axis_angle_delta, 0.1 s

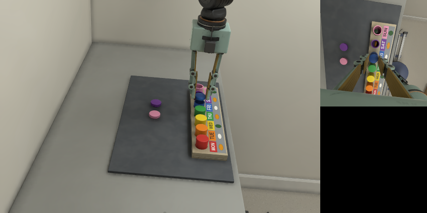R 645 -145 96, 0 2 -100, -84 -55 -1, 37. Base. Camera 103 904 766, 47 -70 -54, -80 -59 7

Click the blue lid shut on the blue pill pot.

position: 0.0 -0.1 -0.8; rotation: -1.00 -0.02 0.06 1.1; gripper: 2.6
base: 0.0 0.0 0.0
